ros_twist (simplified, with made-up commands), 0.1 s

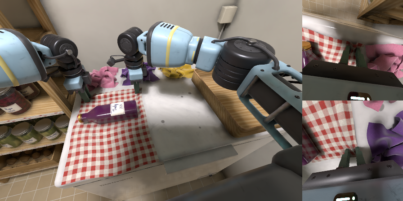R 622 -65 13, 0 1 -100, 100 -6 0, 19. L 627 145 13, 0 0 -100, 100 -5 0, 20. Base. Camera 212 -21 387, 65 -18 -74, -26 -96 0

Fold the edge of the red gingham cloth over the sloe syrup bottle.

right_twist: {linear: {x: 0.000, y: 0.000, z: 0.000}, angular: {x: 0.00, y: 0.00, z: 0.00}}
right_gripper: {position: 0.016}
left_twist: {linear: {x: -0.011, y: 0.002, z: 0.000}, angular: {x: 0.00, y: 0.00, z: 0.00}}
left_gripper: {position: 0.016}
cmd_vel: {linear: {x: 0.000, y: 0.000}, angular: {z: 0.00}}
